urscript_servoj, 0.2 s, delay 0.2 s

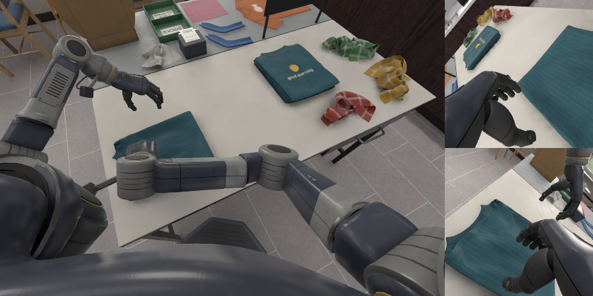R joints -35 52 -66 86 12 -90 67, 274 265 933, 2 5 -100, 82 57 4, 66, tips 15 6 124, 21 87 125, 4 88 125, -13 88 122, -27 89 109. L joints 65 65 -70 70 95 -87 -72, 495 341 938, 0 0 -100, -30 95 0, 72, tips 15 -4 124, 21 -90 125, 4 -90 125, -13 -91 122, -28 -92 108. Torso joints 609. Base. Head 8 62. Camera 97 12 1451, 46 6 -88, 14 -99 0
servoj([-0.6090, 0.9101, -1.1591, 1.5075, 0.2083, -1.5745, 1.1690]) # right
rq_move(79) # right
set_thumb([0.015, 0.006, 0.124]) # right
set_index([0.021, 0.087, 0.125]) # right
set_middle([0.004, 0.088, 0.125]) # right
set_ring([-0.013, 0.088, 0.122]) # right
set_little([-0.027, 0.089, 0.109]) # right
servoj([1.1352, 1.1260, -1.2288, 1.2258, 1.6502, -1.5115, -1.2641]) # left
rq_move(64) # left
set_thumb([0.015, -0.004, 0.124]) # left
set_index([0.021, -0.090, 0.125]) # left
set_middle([0.004, -0.090, 0.125]) # left
set_ring([-0.013, -0.091, 0.122]) # left
set_little([-0.028, -0.092, 0.108]) # left
set_torso([0.609])
set_base([0.000, 0.000, 0.0000])
set_head([0.1411, 1.0806])

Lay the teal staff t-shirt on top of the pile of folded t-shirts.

servoj([-0.6138, 0.8966, -1.1121, 1.5096, 0.1673, -1.7693, 1.3198]) # right
rq_move(76) # right
set_little([-0.027, 0.090, 0.109]) # right
servoj([1.1026, 1.1122, -1.2372, 1.2342, 1.6206, -1.4670, -1.2059]) # left
rq_move(67) # left
set_index([0.021, -0.089, 0.125]) # left
set_middle([0.004, -0.089, 0.125]) # left
set_ring([-0.013, -0.090, 0.122]) # left
set_base([0.000, 0.000, 0.0003])
